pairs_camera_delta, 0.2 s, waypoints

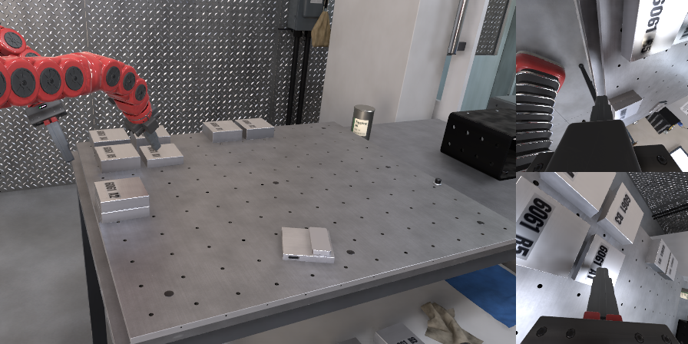R -281 -74 1257, 10 51 85, 63 -70 35, 0. L -456 -37 1100, 42 91 5, 87 -42 25, 0. Camera 525, 7 -91 -41

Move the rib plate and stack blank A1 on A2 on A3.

R: position x=-1 y=+5 z=+4 grip=+1 | L: position x=+0 y=+0 z=+0
